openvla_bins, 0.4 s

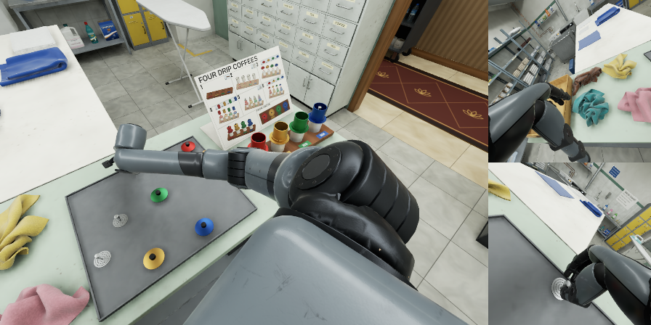R -411 6 790, -3 63 78, -74 -54 40, 18, tips 17 30 123, 25 65 124, 6 64 124, -13 41 66. L -586 350 95, 1 64 77, 89 35 -30, 96, tips 17 13 122, 29 -106 123, 6 -107 125, -18 -107 121. Base. Head -52 50. Camera 660, 0 -64 -77

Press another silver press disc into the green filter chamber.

128 130 130 128 128 128 32 127 129 128 128 126 128 128 126 128 128 128 128 128 128 128 128 128 128 255 128 128 128 128 128 128 128 128 128 128 128 128 128 128 128 128 128
